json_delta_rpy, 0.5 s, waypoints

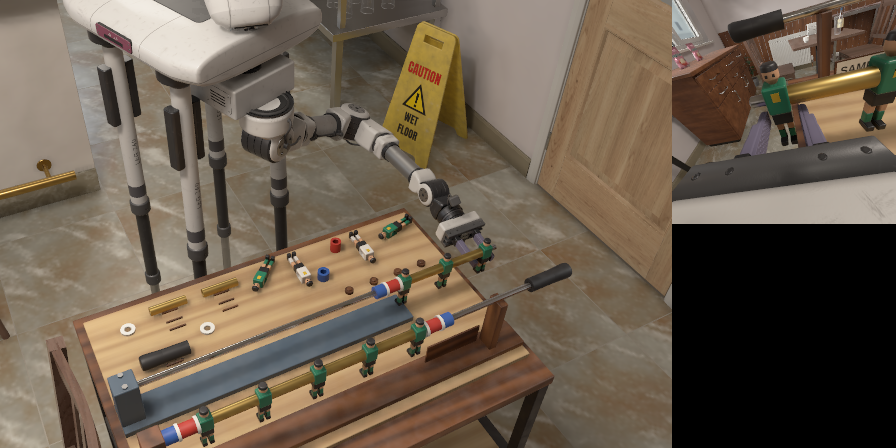R 791 183 89, 92 -34 -19, -34 -94 0, 39. Base. Camera 1338 -1047 1371, -47 57 -68, 75 66 4

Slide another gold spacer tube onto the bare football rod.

{"arm": {"position": {"x": -47.9, "y": 16.1, "z": 7.0}, "rotation": {"roll": 3.6, "pitch": 7.1, "yaw": -0.8}, "grip": 0.31}}
